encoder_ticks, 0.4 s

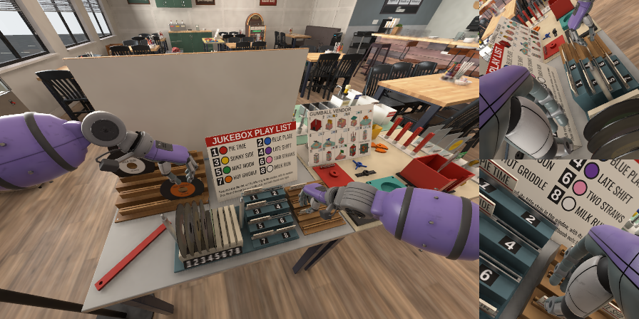R joints 81 59 -93 105 39 -37 47, 487 -201 111, 1 1 -100, 92 39 1, 15, tips 15 32 125, 21 62 126, 4 61 126, -13 62 121. L joints 88 73 -73 114 99 -53 -26, 435 209 276, 1 -4 -100, -48 88 -4, 15, tips 15 -31 124, 21 -62 125, 4 -62 125, -13 -62 121. Torso joints 483. Base. Head 6 42. Camera 142 9 640, 73 8 -67, 11 -99 0
2969,2720,988,3245,2493,1628,2577,15,15,32,125,21,62,126,4,61,126,-13,62,121,3044,2873,1214,3350,3176,1445,1750,15,15,-31,124,21,-62,125,4,-62,125,-13,-62,121,483,0,0,2048,2118,2530

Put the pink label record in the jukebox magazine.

2967,2675,951,3093,2541,1711,2531,15,15,32,124,21,62,126,4,61,125,-13,62,121,3057,2897,1247,3193,3167,1431,1800,15,15,-31,124,21,-62,125,4,-61,125,-13,-62,121,482,0,0,2048,2117,2529
